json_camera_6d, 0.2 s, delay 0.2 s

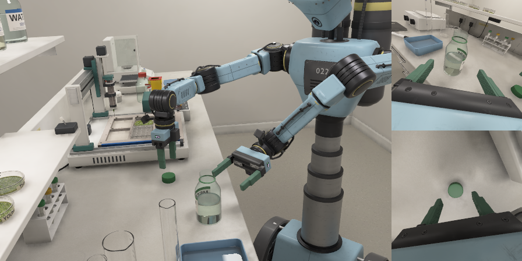R -94 99 1227, 5 93 36, 37 -35 86, 69. L 98 140 1053, -72 50 -48, -65 -24 72, 104. Camera 1459, -5 -93 -36
{"right": {"position": [-0.094, 0.099, 1.227], "rotation": [-0.928, -0.092, 0.362, 0.370, -0.351, 0.860], "gripper": 0.069}, "left": {"position": [0.098, 0.140, 1.053], "rotation": [-0.246, -0.831, -0.498, -0.646, -0.242, 0.724], "gripper": 0.104}}

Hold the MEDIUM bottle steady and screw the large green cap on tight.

{"right": {"position": [-0.095, 0.137, 1.239], "rotation": [-0.927, -0.086, 0.364, 0.370, -0.345, 0.862], "gripper": 0.062}, "left": {"position": [0.068, 0.168, 1.030], "rotation": [-0.252, -0.829, -0.499, -0.647, -0.239, 0.724], "gripper": 0.093}}
